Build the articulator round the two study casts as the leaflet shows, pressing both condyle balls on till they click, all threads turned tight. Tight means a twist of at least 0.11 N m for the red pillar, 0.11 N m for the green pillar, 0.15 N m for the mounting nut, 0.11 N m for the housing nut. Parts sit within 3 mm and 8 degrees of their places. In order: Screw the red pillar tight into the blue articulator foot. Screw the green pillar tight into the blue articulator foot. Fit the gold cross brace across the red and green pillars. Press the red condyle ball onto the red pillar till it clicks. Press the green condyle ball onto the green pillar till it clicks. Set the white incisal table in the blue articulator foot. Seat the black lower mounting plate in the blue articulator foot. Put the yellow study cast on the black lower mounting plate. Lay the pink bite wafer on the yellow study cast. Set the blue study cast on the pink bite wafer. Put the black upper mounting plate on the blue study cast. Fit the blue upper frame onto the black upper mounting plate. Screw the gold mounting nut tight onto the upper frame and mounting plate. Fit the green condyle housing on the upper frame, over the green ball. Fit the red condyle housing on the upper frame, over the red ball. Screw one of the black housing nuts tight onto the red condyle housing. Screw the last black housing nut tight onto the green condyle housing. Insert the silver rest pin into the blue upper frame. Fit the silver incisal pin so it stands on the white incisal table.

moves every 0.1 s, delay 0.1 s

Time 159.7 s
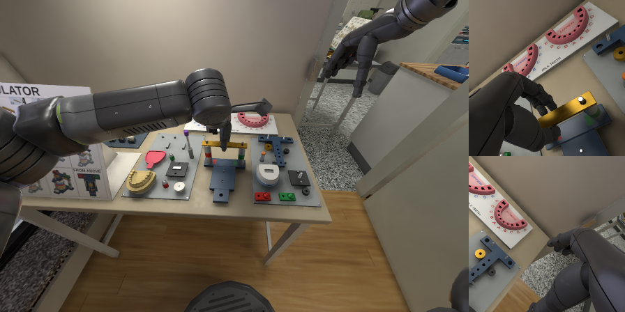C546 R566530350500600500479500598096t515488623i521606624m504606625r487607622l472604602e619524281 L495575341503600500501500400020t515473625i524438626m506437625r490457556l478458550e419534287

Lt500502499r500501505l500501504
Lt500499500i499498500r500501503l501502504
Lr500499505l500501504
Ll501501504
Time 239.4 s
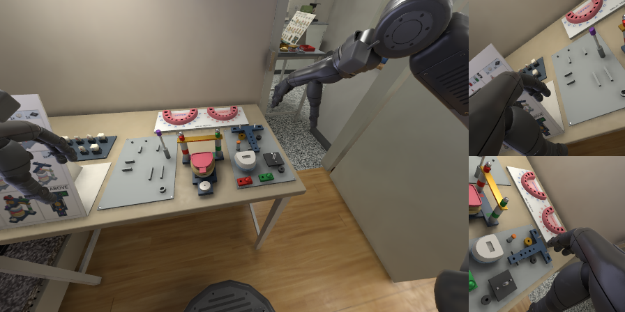C547 R540547340503600507431497573096t515488623i521606624m504606625r487607622l472604602e617534287 L424553290500600500537501407074t515498624i524409626m507408625r490460566l479461559e370521221

R504497494496506502500
R503498496497504501500
R502498497498503501500
hold
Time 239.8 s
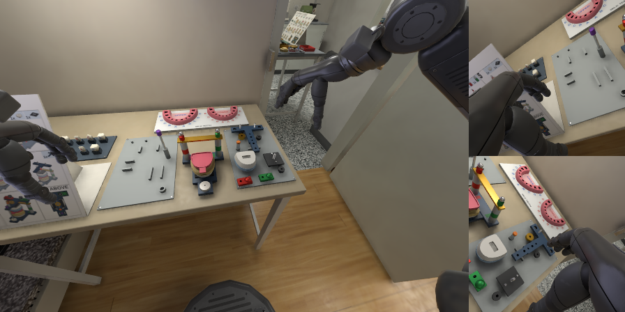C547 R541546338500600501438499579096t515488623i521606624m504606625r487607622l472604602e618534287 L424553290500600501537501407074t515498624i524409626m507408625r490460566l479461559e370521221

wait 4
R500498498
hold
hold
R500498499
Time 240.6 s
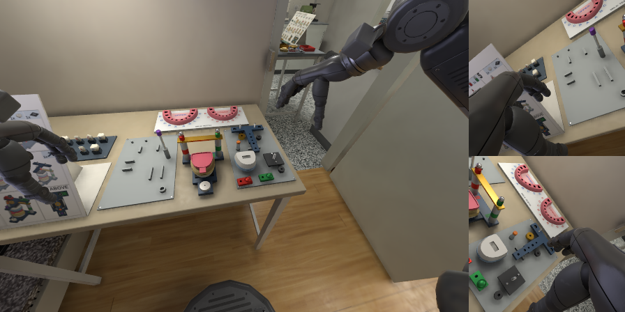C547 R541546337500600500439500580096t515488623i521606624m504606625r487607622l472604602e618534286 L424553290500600500537501407074t515498624i524409626m507408625r490460566l479461559e370521221

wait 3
Rr500497501
Ri501500500m501500500r500476499l501488505
Ri502500500m502500500r501442481l504457504
Rr502439455l507437481
Ri502500500r503460449l506449456
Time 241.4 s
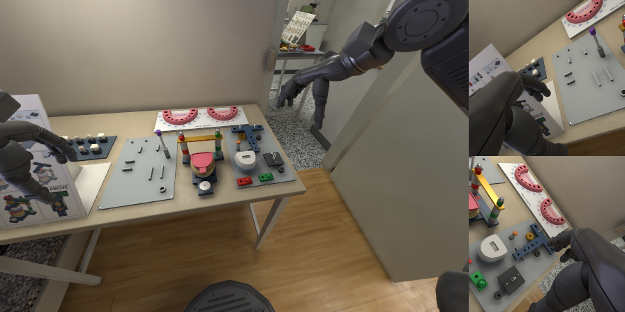C547 R541545337500600500439500580096t515488623i522605624m505606625r487579620l473589608e618534286 L424553290500600500537501407074t515498624i524409626m507408625r490460566l479461559e370521221

Rl503476456
Rl500498475
Rr500499496l500500494
R499498499500499500500t500503501i500493501m500496500r500501496l500501497
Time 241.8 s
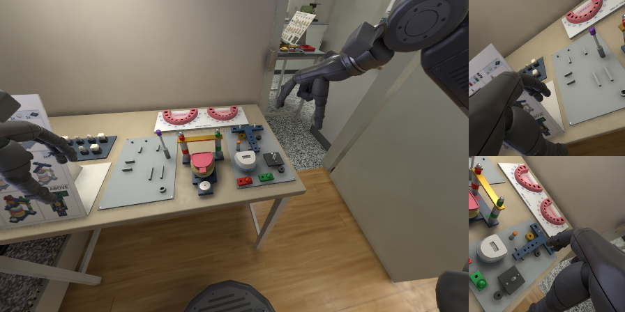C547 R541545337500600500439500580096t515488623i524605624m506606625r490539570l478538563e618534286 L424553290500600500537501407074t515498624i524409626m507408625r490460566l479461559e370521221

R496495499500493500500t500505501i500492501m500495500
R492496500500488500500m500495500
R487506500500483500500t500505501m500495500
R484518501500481500500t500506501i500498500m500498500l501500499
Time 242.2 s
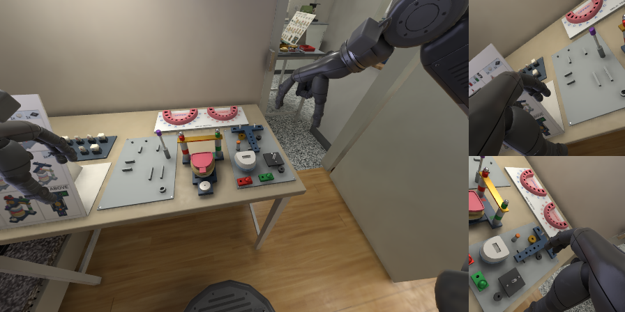C547 R540544337500600500433500574092t515492624i524598625m506602625r490540566l478539560e617534288 L424553290500600501537501407074t515498624i524409626m507408625r490460566l479461559e370521221

R483524501500480500500t500501500i500501500
R483524501500481500500t500503500i500499500m500498500
R483524501500481500500t500499500i500501500
R483524501500481500500
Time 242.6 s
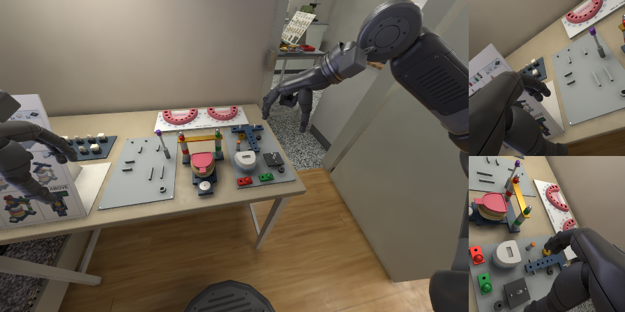C547 R534552338500600500418500557087t515496625i524597625m506600625r490540566l479539560e615538291 L424553290500600500537501407074t515498624i524409626m507408625r490460566l479461559e370521221

R483524501501480500500
R483524501501480500500
R483524501500481500500
R483524501500481500500
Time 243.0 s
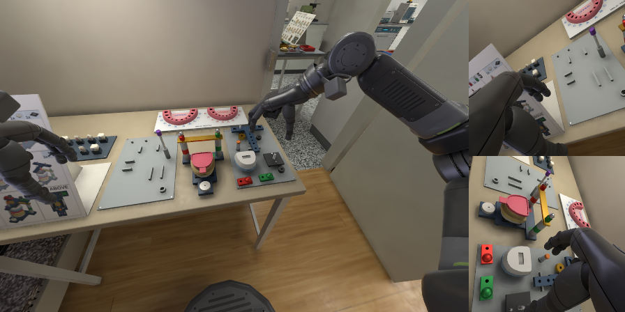C547 R526563339501600500405500530087t515495625i524598625m506598625r490540566l479539559e611542295 L424553290500600501537501407074t515498624i524409626m507408625r490460566l479461559e370521221

R483523501500481500500
R483524501500480501500
R483524501500480501500e482510513
R484523501500481500500
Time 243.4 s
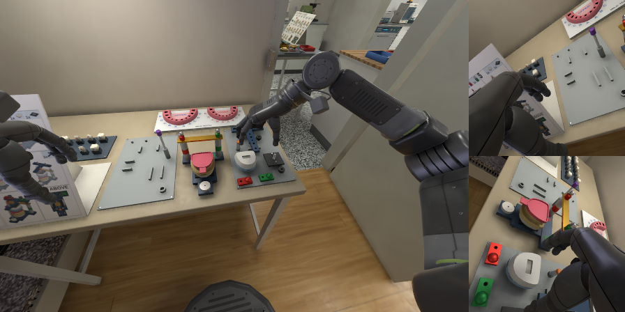C547 R520572339500600500400500504087t515495625i524598625m506598625r490540566l479539559e605547300 L424553290500600501537501407074t515498624i524409626m507408625r490460566l479461559e370521221

R485520501501484500500
R489516500500487500500
R494508499
hold
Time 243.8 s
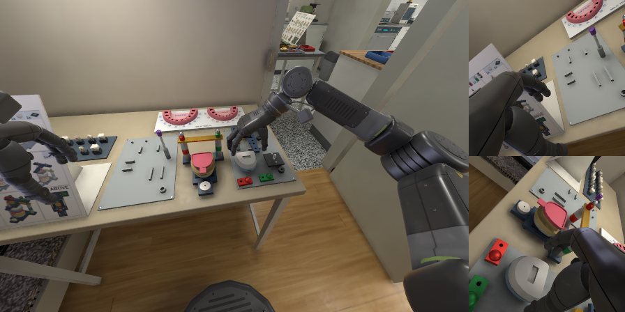C547 R514581340500600500401500483087t515495625i524598625m506598625r490540566l479539559e598551305 L424553290500600501537501407074t515498624i524409626m507408625r490460566l479461559e370521221

R500499499
hold
hold
R500505500
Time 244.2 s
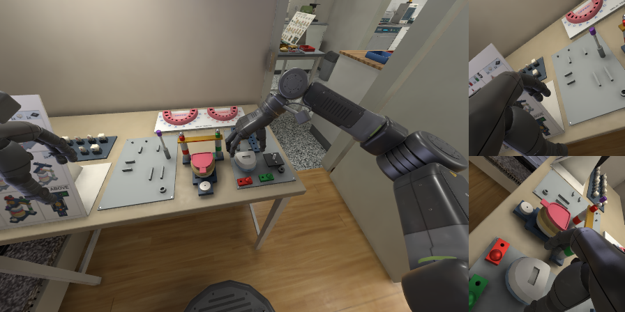C547 R513582340500600500402500479087t515495625i524598625m506598625r490540566l479539559e597551305 L424553290500600501537501407074t515498624i524409626m507408625r490460566l479461559e370521221

R500513500
R500519499
R501520499
R501518499
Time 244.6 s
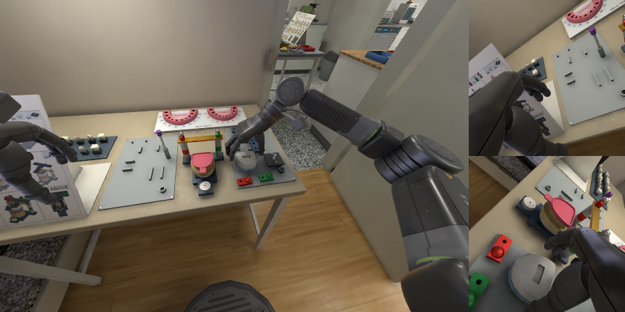C547 R513588340500600500402500479087t515495625i524598625m506598625r490540566l479539559e597554305 L424553290500600501537501407074t515498624i524409626m507408625r490460566l479461559e370521221

R501514499
R500509499
hold
hold
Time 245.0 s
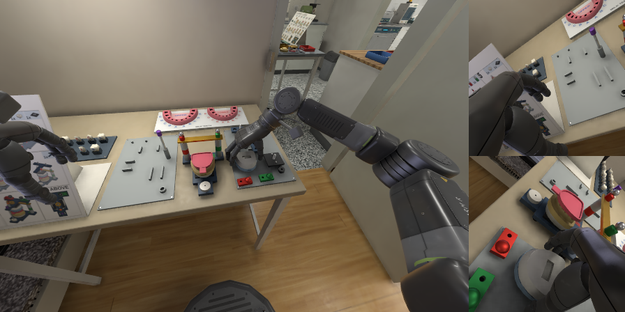C547 R513593340500600500402500479087t515495625i524598625m506598625r490540566l479539559e598557304 L424553290500600501537501407074t515498624i524409626m507408625r490460566l479461559e370521221

Ri500499500m500499500
Rt500503500i500495500m500495500
hold
Rt500503500i500495500m501495500
Rt500503499i500495500m501495500
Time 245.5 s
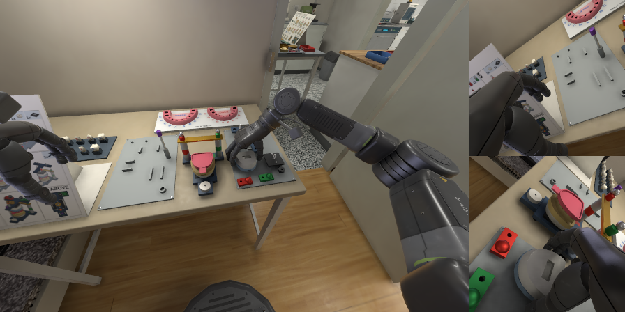C547 R513593340500600500402500479080t515498625i524593625m506593625r490540566l479539559e598557304 L424553290500600501537501407074t515498624i524409626m507408625r490460566l479461559e370521221

Ri500495500m500495500
Rt500503500i500495500m500495500
R501499499t500505500i500495500m500495500
Rt500502500i500499500m500499500
Rt500511500i500496500m500496499r500500499l500500499
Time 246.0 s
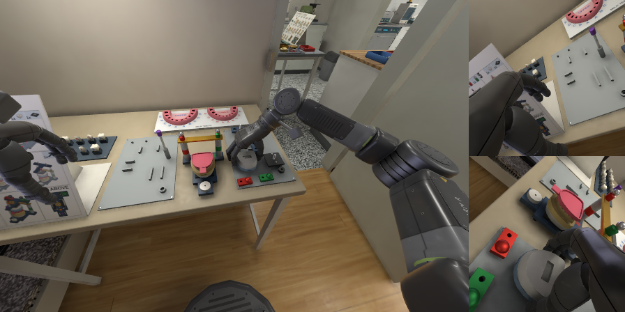C547 R513593340500600500402500479072t515501624i524587625m506588625r490540566l479539559e598557304 L424553290500600501537501407074t515498624i524409626m507408625r490460566l479461559e370521221

Rt500520500i499492500m500492499r500500497l500500497
Rt501525500i499489500m500489499
Rr500500497
Rt501524499i499487500m499487499r500500497l501501498
Rl501501498
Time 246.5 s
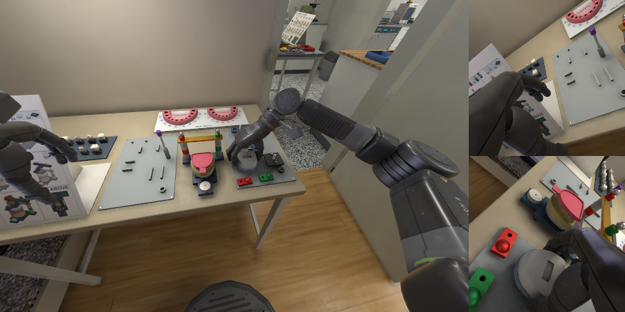C547 R513593340500600500402500479069t515503625i524587625m507588625r490540563l479539557e598557304 L424553290500600501537501407074t515498624i524409626m507408625r490460566l479461559e370521221

Rr500500497l501501498
Rm500488498r500500497l500500498
hold
R500497499r500501498l500500498
